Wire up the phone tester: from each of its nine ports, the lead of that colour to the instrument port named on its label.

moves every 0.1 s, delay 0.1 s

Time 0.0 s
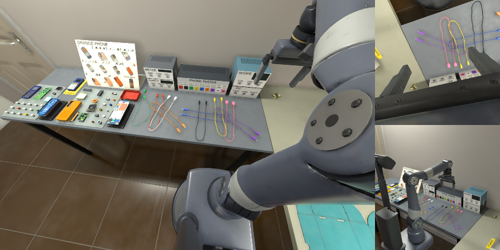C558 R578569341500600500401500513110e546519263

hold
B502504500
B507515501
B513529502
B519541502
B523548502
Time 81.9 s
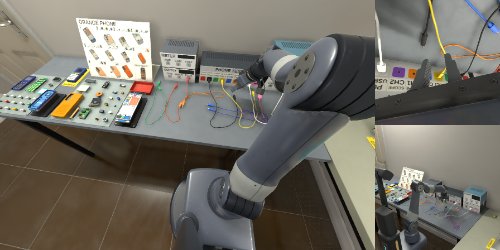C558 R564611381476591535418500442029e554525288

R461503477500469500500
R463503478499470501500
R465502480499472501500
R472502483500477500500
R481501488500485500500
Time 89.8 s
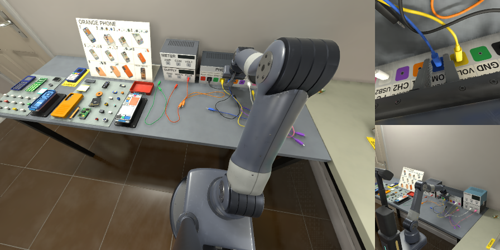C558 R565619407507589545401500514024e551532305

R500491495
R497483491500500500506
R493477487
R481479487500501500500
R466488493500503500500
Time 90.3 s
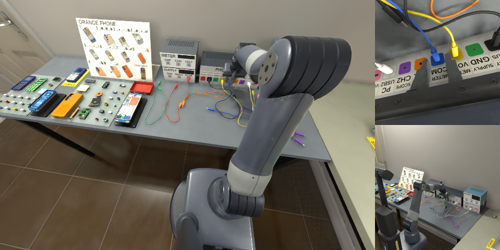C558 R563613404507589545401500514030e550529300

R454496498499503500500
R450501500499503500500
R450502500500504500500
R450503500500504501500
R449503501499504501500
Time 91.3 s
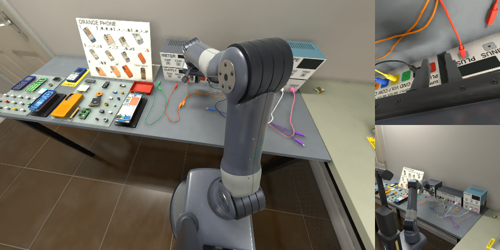C558 R512612403512590542404500527030e530532303

R452502500500503500500
R454502500500503500500
R463501500500503501500
R477501500
R488500500
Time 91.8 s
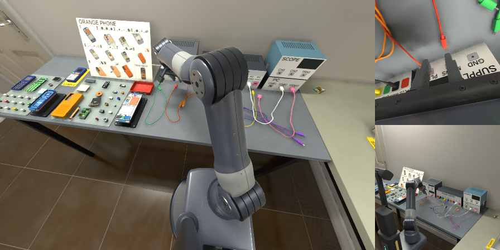C558 R488614404515591540406500534030e518539309

R495499500500500500500
R499499499
hold
hold
hold
hold
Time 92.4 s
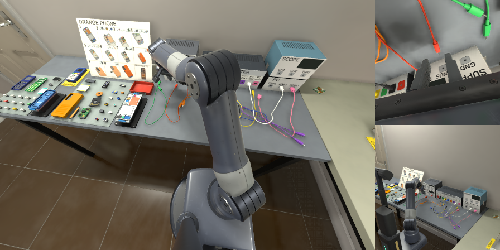C558 R484614404515591540406500534030e516540310

R502499499
hold
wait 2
R502505502500501500494
R503513505
R503520507
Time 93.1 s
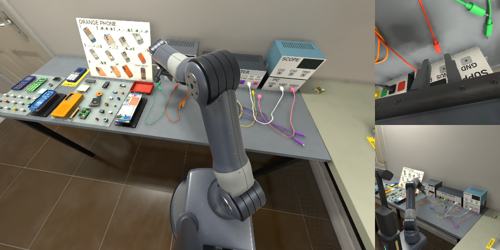C558 R485616405515591539406501535024e516540310

R504522508
R504522507
R503517505
R502511502
R501505500
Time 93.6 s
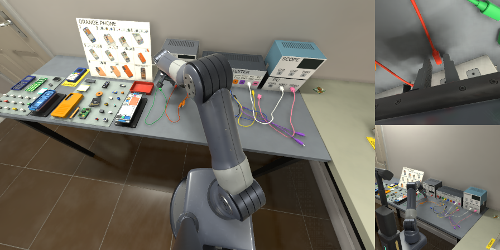C558 R486627408515591539406501535024e515545315

hold
hold
R501499499500501501477
hold
R501499500500500500500
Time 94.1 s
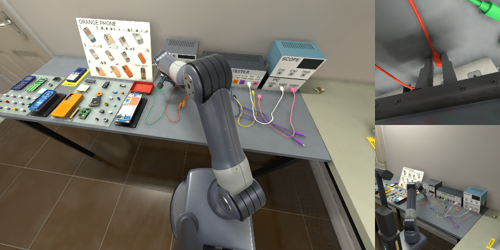C558 R486628409515591539407500536014e514545316

hold
hold
hold
R500494497
R499487495
R500476493
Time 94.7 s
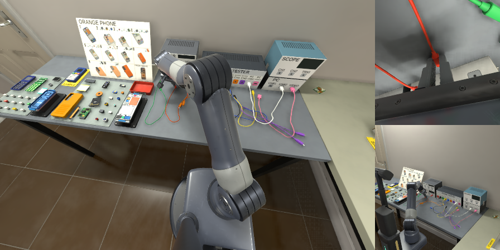C558 R486627408515591539407500535011e515545315

R503469490500499500500
R516470489500496500500
R531475488500493500500
R541484490500492500500
R546491492500493500500
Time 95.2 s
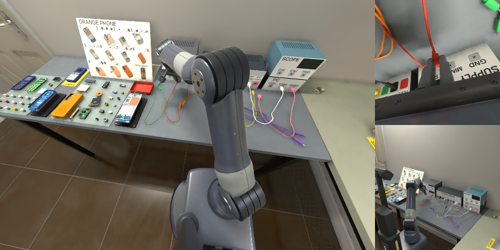C558 R492614404513591540405500530011e521537307

R547496495500493500500
R548498496500494500500
R546499497500495500500
R543501499500495500500
R530510503500496500500
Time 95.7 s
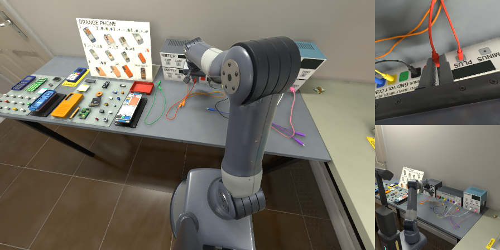C558 R517611401507591542402500518011e533530300

R517517508
R507517509
R503512507
R501506503
hold
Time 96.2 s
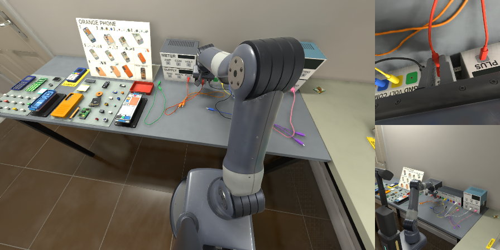C558 R526618405506591542401500514011e536532304

hold
R500499503501500500500
R500499508502500499500
R500500509502500499500
R500499507
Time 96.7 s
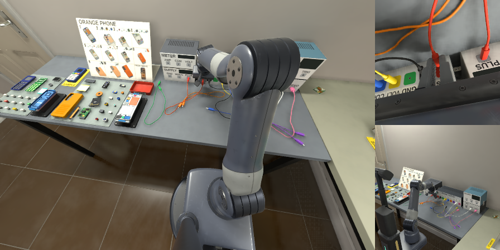C558 R526619407507590543401500514011e536532306

R501499505
R502499506
R502499508501500500500
R502499511
R502499511503499500500
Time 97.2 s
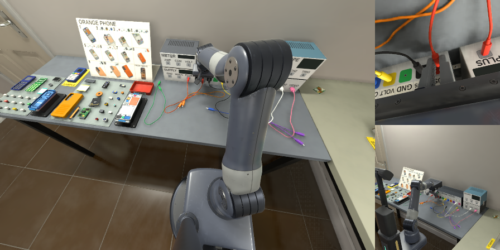C558 R526619411507590544401501515011e536534309

R502499512504499500500
R501499513504500500500
R502499516505500500500
R502499517507499500500
R501499516509499500500
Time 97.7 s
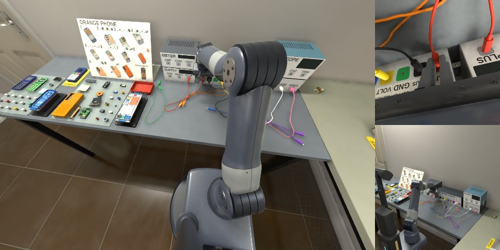C558 R527619414507590543401501515011e536536312

R501499513
R501499510504500500500
R501499507502500500500
R500499504501499500500
R500499502500499501500
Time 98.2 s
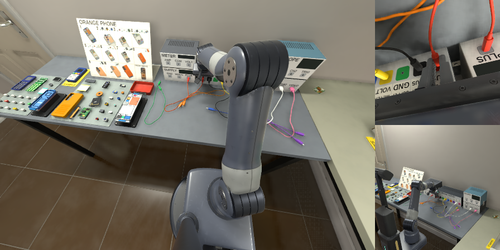C558 R526619413507589545401501515011e536535310

R500499500499500501500
hold
hold
R500500500500500500513
hold
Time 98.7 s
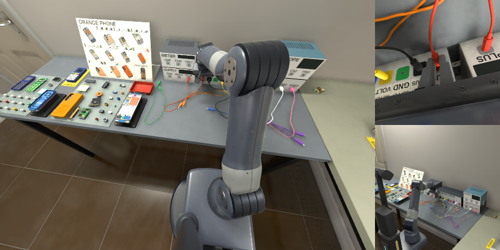C558 R526619413507590544401500514011e536535310

hold
hold
R500498498
R500494496
R500488493
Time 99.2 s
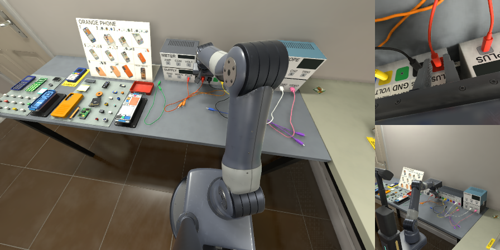C558 R526619413507590544401500515024e536535310

R502481488
R505477483500499500506
R517482479
R530492476
R539499475499499500500
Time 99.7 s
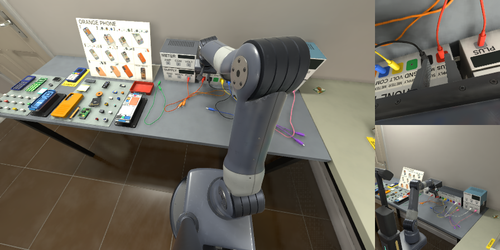C558 R529611406506590544401500514030e538530302

R542502475
R543503476499499500500
R543503476499498500500
R542503476
R542503475499499500500
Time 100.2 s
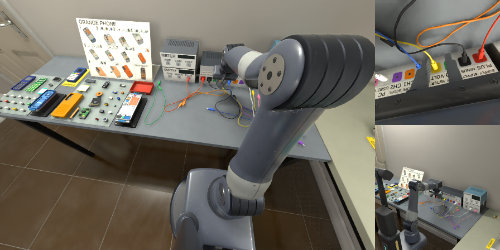C558 R551612393505590543401500511030e546525291

R538504477
R535503480
R525502486500499500500
R516501490
hold
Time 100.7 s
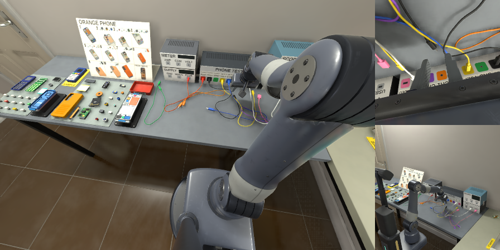C558 R570613382504590543400500509030e550523284

R502500498
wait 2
R500499500
hold
R501500500500499500488
R501502501500497500500
R502504504500495500500
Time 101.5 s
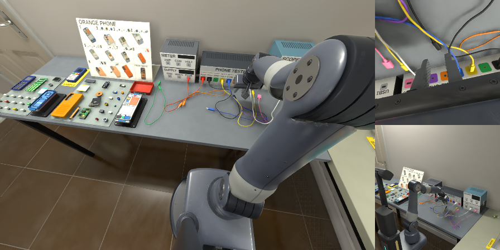C558 R572614381504590543400500508025e551523283

R503507506500492500500
R504508507500489500500
R504508507500488500500
R504510506500490500500
R503513506500492500500
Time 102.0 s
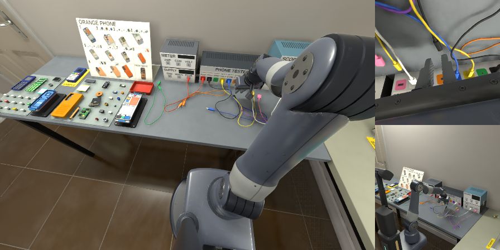C558 R573617384497591542400500492018e553524288

R500514504500495500500
R496514501
R495513498
R496512496
R497509496
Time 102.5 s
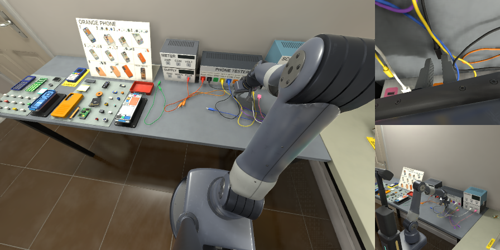C558 R573625386493591542401500484018e555527294

R499508497
R501505499499500500483
hold
hold
hold
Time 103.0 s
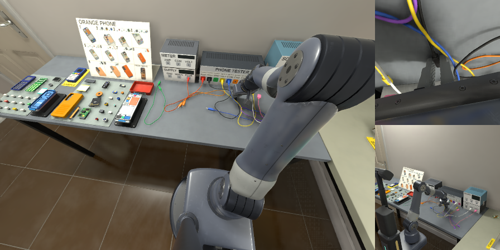C558 R572628385493591541401500484011e555527295

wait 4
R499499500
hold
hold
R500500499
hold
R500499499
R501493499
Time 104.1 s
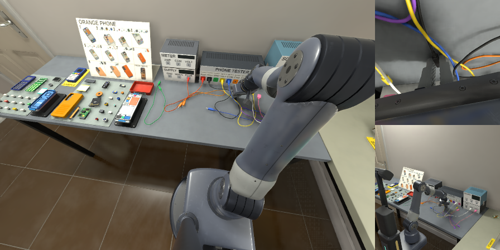C558 R572628385493591541401500484011e555527295

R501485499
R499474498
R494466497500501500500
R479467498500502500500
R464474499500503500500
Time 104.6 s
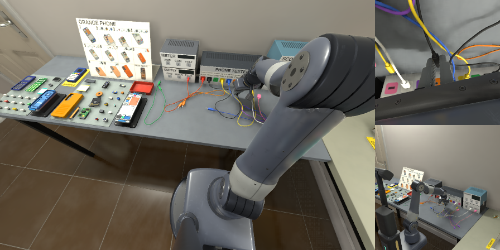C558 R571618384494591541401500485012e553525289

R455480500500504500500
R453485501500505500500
R451487503501505500500
R450489504501505500500
R450491506500505501500
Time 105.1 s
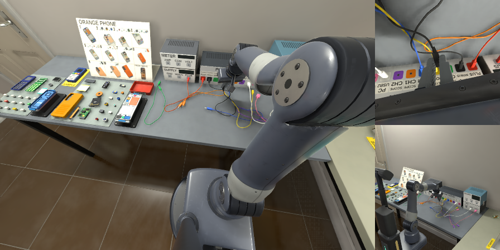C558 R548607385498591542400501493010e546522283

R451495508500505501500
R452498511500504501500
R451501513500504500500
R453505516501505500500
R454508518501505501500
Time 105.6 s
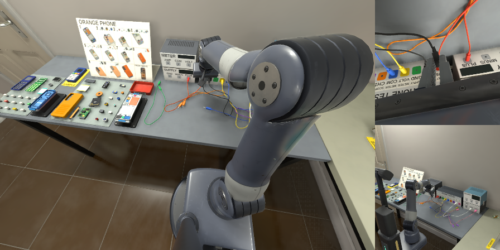C558 R521605390501591542400501502010e538524288

R455509519501504501500
R455511520500504501500
R458513521500504501500
R461514521501504500500
R472517519501503500500
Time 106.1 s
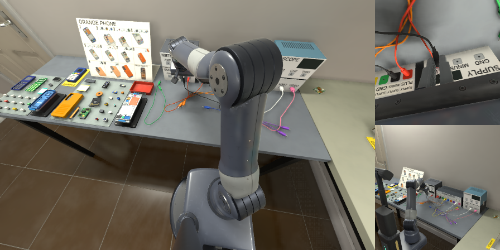C558 R496611401505591542401500510010e526533303

R484520517
R494518513500501501500
R499513508
R501507503
hold
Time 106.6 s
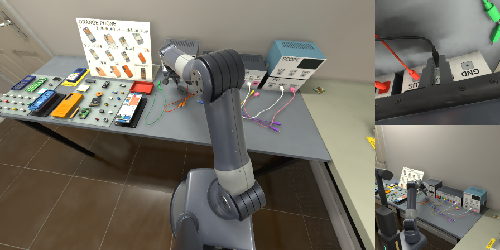C558 R488620409506591542401500514010e519541313

R501499499501500500500
hold
hold
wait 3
R502499499
hold
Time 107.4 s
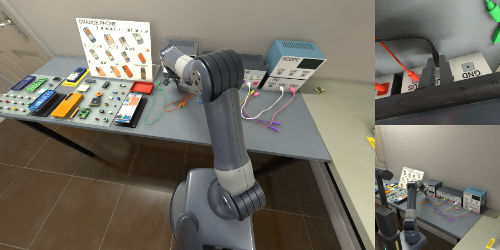C558 R488621410506590542401500514010e519541313

hold
hold
R502503495
R503507492499500501500
R503509494
R502510498
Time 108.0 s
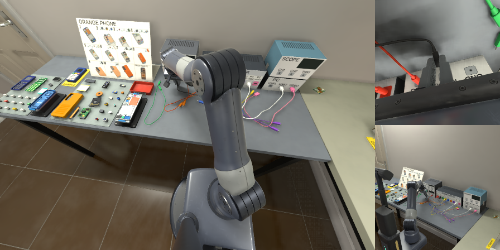C558 R488623408506591542401500514010e519541312

R502511501
R502513501
hold
R501510499
hold
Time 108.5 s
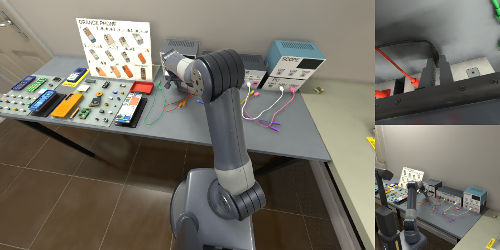C558 R489625409505590543401499514011e519541313

R501509498
R501508498499500499509
R501504498
R501498499
hold
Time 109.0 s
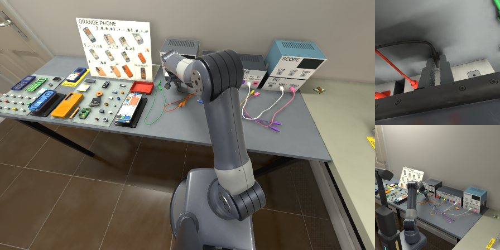C558 R489626409506591542401500514011e519542313

R501500499
R501504499
R500505499
hold
hold
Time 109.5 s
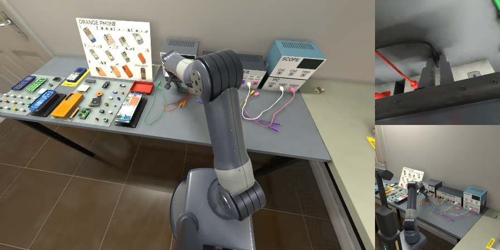C558 R489626409506591542401500514012e519542314

hold
R501503502500500501509
R501503504
R501502504500500500500
R501501502500500500509
hold
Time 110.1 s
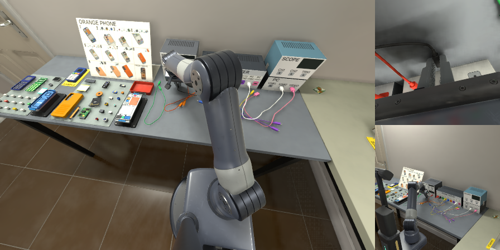C558 R489627410506591542401500514012e519543315

hold
R502500502507500499500
R502499503513500498500
R500499501510500499500
R500499500
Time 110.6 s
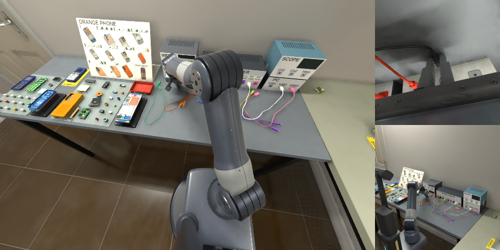C558 R489627411507586550401500514012e519541313

R500499500501500500500
hold
hold
R501499499500500500490
hold
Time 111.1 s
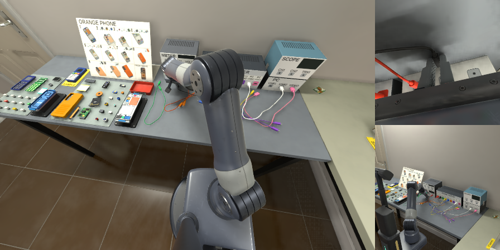C558 R489627411508584553401500514012e518541312

hold
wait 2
R500497499499500501500
R500495499497500501500
R501492499494500501500
R500490498493500501500
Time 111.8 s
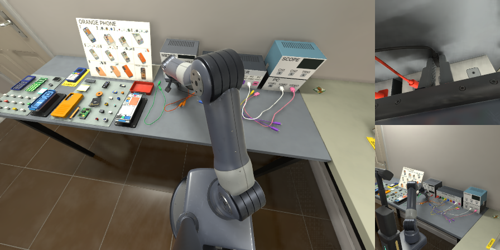C558 R489626411507586551401500514011e519541312

R500488498493500501500
R500489498493500501500
R500491498494500501500
R500493498495500501500
hold
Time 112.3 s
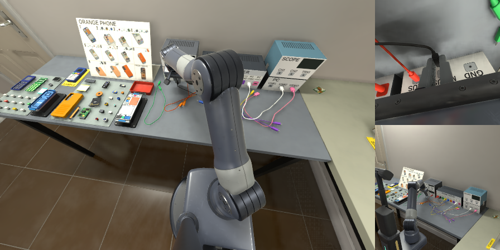C558 R489621410505592540401500514011e519542314

R501498499
hold
hold
R501499504502501500500
R502500508503501499500
R503500509
